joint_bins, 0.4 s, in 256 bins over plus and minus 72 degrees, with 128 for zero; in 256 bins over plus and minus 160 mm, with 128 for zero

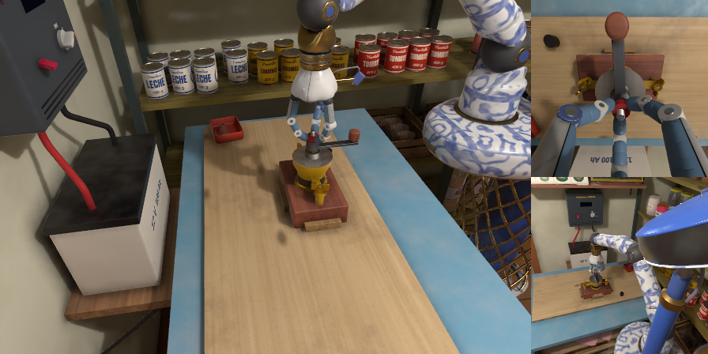R joints -9 39 13 70 -9 72 -38, 592 162 193, 0 0 -100, 50 86 0, 18, tips 0 -15 146, 16 9 146, -14 9 146. Torso joints 554. Base. Camera 771 828 593, -9 -80 -60, -99 14 -5

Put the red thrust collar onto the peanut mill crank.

128 128 128 128 128 128 128 44 128 120 130 136 132 131 122 132 130 128 128 128 128
